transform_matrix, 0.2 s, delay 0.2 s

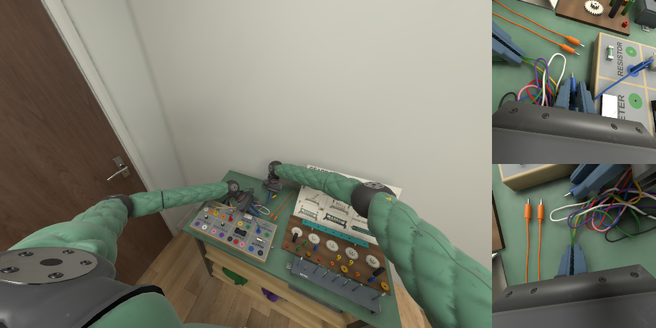R 793 139 20, -43 2 -90, 6 100 0, 3. L 684 180 16, -4 -72 -69, -100 5 0, 15. Camera 147 36 827, 72 28 -63, 36 -93 0
right matrix: -0.899 0.064 -0.434 0.793 0.059 0.998 0.025 0.139 0.434 -0.003 -0.901 0.020; gripper: 0.003
left matrix: -0.038 -0.999 -0.037 0.684 -0.688 0.053 -0.723 0.180 0.724 -0.002 -0.689 0.016; gripper: 0.015

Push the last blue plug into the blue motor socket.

right matrix: -0.899 0.063 -0.434 0.793 0.059 0.998 0.024 0.139 0.434 -0.004 -0.901 0.020; gripper: 0.000
left matrix: -0.035 -0.999 -0.040 0.684 -0.693 0.053 -0.719 0.182 0.720 0.002 -0.694 0.014; gripper: 0.000
